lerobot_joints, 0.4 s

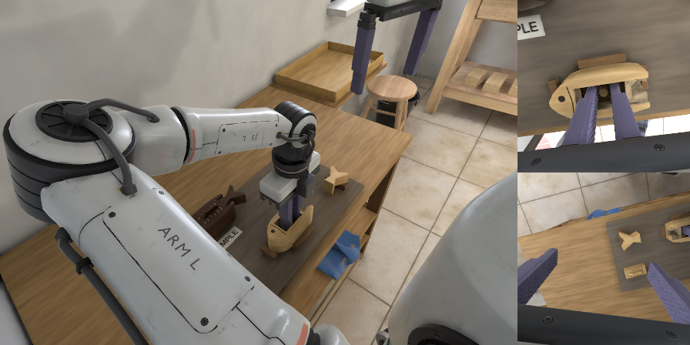R joints 129 31 -105 86 -58 99 -127, 460 -160 303, 0 0 -100, 0 100 0, 128. L joints 110 24 -118 108 -78 67 98, 410 88 56, 1 0 -100, 36 -93 0, 18. Torso joints 273. Base. Camera 95 285 576, 66 -28 -70, -45 -89 -7
{"right_j1.pos": 128.7, "right_j2.pos": 31.1, "right_j3.pos": -104.7, "right_j4.pos": 85.7, "right_j5.pos": -57.9, "right_j6.pos": 98.9, "right_j7.pos": -127.2, "right_grip.pos": 100, "left_j1.pos": 110.3, "left_j2.pos": 24.3, "left_j3.pos": -117.8, "left_j4.pos": 108.1, "left_j5.pos": -77.6, "left_j6.pos": 66.9, "left_j7.pos": 98.1, "left_grip.pos": 14, "t1.pos": 272.6, "forward.pos": 0.0, "left.pos": 0.0, "turn_left.pos": 0.0}

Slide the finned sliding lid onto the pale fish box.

{"right_j1.pos": 128.3, "right_j2.pos": 30.0, "right_j3.pos": -106.1, "right_j4.pos": 85.3, "right_j5.pos": -57.8, "right_j6.pos": 97.2, "right_j7.pos": -117.9, "right_grip.pos": 69, "left_j1.pos": 111.3, "left_j2.pos": 24.7, "left_j3.pos": -116.9, "left_j4.pos": 108.3, "left_j5.pos": -76.5, "left_j6.pos": 68.0, "left_j7.pos": 97.7, "left_grip.pos": 14, "t1.pos": 272.7, "forward.pos": 0.0, "left.pos": 0.0, "turn_left.pos": 0.0}
